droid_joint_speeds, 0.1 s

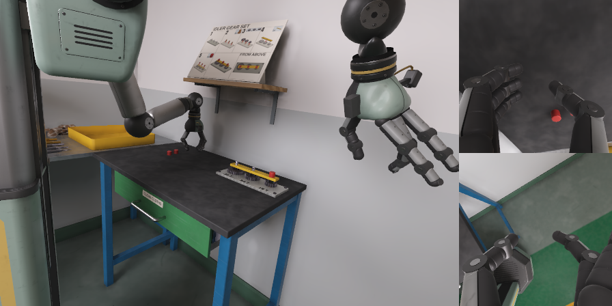R joints 118 87 -115 126 -73 -14 -138, 478 -426 1066, 42 -3 -91, -9 -100 -1, 50, tips 0 -35 145, 23 102 129, 0 33 147, -23 103 129. L joints 16 -1 39 97 -32 -109 -15, 482 436 856, 4 1 -100, -99 12 -4, 38, tips 0 29 145, 23 -26 146, 0 -27 147, -23 -27 146. Torso joints 816. Base. Camera 36 -644 1153, 51 82 -25, 86 -49 11

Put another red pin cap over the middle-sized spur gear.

[0.00, 0.00, 0.00, 0.00, 0.00, 0.00, 0.00, 0.61, 0.000, 0.000, 0.000, 0.000, 0.000, 0.000, 0.000, 0.000, 0.000, 0.000, 0.000, 0.000, 0.07, 0.14, 0.37, -0.16, -0.10, 0.10, -0.48, 0.70, 0.000, 0.000, 0.000, 0.000, 0.000, 0.000, 0.000, 0.000, 0.000, 0.000, 0.000, 0.000, 0.000, 0.000, 0.000, 0.00]
